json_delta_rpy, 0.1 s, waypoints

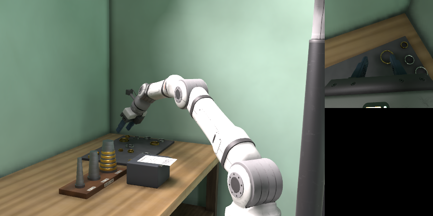R 719 -543 76, 61 -18 -77, -28 -96 0, 53. Base. Camera -77 1003 465, 36 -92 -17, -93 -37 2

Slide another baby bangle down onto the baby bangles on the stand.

{"arm": {"position": {"x": 8.2, "y": -19.4, "z": -8.4}, "rotation": {"roll": 0.0, "pitch": -0.4, "yaw": -2.8}}, "base": {"forward": 1.0, "left": 0.0, "turn_left": 0.0}}
